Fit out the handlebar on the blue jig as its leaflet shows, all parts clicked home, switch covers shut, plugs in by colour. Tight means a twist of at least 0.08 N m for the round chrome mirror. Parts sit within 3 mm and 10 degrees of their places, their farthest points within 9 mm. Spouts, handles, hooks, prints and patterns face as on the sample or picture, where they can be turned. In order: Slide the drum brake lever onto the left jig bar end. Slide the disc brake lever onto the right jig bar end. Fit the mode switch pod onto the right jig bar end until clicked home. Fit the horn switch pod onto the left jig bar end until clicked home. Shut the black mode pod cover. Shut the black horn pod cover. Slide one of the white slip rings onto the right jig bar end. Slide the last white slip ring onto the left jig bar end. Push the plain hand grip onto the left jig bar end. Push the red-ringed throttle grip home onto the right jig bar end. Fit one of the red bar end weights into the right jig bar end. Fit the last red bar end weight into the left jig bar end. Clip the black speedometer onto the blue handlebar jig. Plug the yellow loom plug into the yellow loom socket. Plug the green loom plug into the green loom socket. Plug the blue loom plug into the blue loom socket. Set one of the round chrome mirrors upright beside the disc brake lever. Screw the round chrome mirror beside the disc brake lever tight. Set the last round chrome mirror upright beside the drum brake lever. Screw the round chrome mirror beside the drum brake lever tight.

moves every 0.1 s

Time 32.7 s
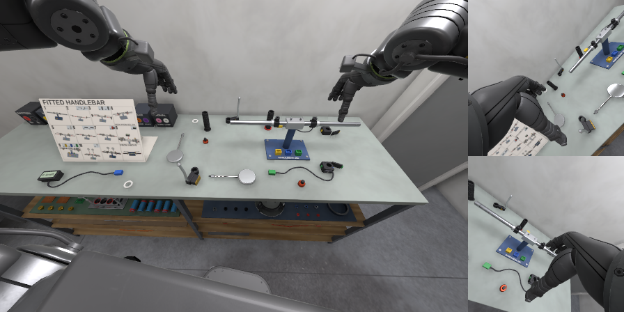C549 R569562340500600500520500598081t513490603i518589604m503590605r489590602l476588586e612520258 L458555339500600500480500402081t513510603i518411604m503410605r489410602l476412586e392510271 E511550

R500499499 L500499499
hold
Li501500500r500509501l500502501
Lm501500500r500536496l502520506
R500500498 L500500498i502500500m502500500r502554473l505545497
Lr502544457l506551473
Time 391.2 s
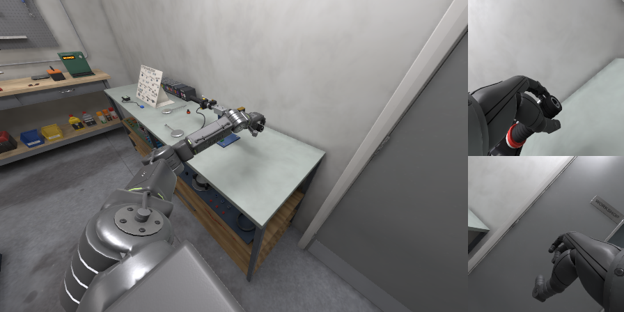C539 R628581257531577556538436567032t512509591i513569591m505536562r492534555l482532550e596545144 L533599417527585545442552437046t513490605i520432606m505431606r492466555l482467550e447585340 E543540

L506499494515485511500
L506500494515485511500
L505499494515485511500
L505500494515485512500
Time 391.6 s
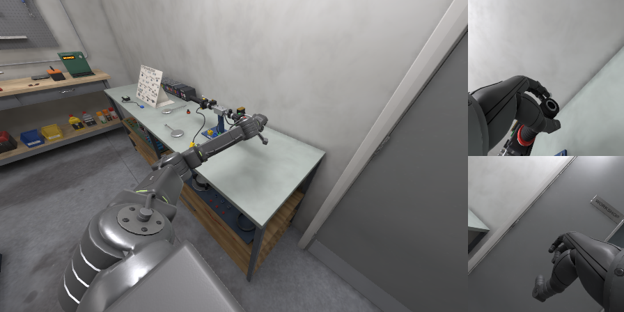C539 R628581257531577556538436567032t512509591i513569591m505536562r492534555l482532550e596545144 L534599416508578562446556437046t513490605i520432606m505431606r492466555l482467550e452591338 E543540

L506500494515485512500
L506501494515485512500
L506501494515485511500
L506501494515485511500
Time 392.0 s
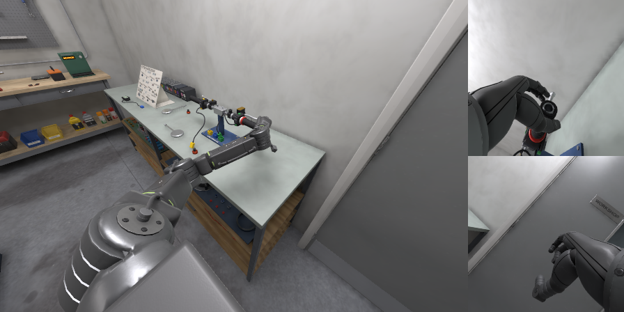C539 R628581257531577556538436567032t512509591i513569591m505536562r492534555l482532550e596545145 L536599415487566574450560438046t513490605i520432606m505431606r492466555l482467550e460596337 E543540

L506501494515485511500
L506501494515485512500
L506501495514485512500
L506501495514485511500
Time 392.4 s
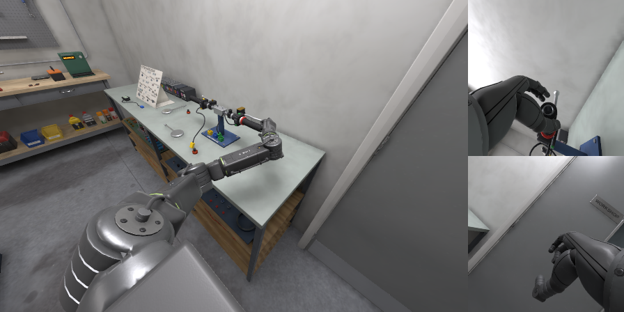C539 R628581257531577556538436567032t512509591i513569591m505536562r492534555l482532550e596545145 L537599413465549580452564440046t513490605i520432606m505431606r492466555l482467550e469599335 E543540

L506501496514485511500e535509490
L505502495514486510500e534511487
L504501496511489509500e531512486
L502501496508492507500e523509488
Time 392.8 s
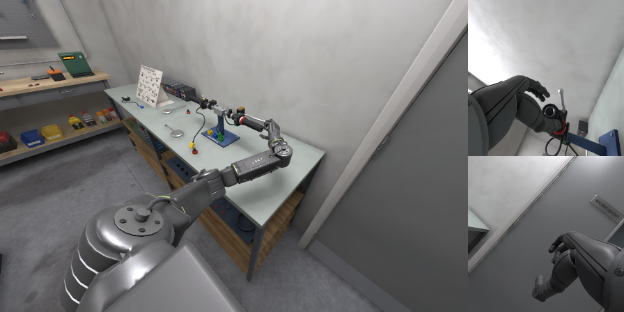C539 R628581257531577556538436567032t512509591i513569591m505536562r492534555l482532550e595545144 L538599412449533579454567442046t513490605i520432606m505431606r492466555l482467550e480602332 E543540

hold
L500500499
L499500500501499500500
Lt500495500i500505500m500506500
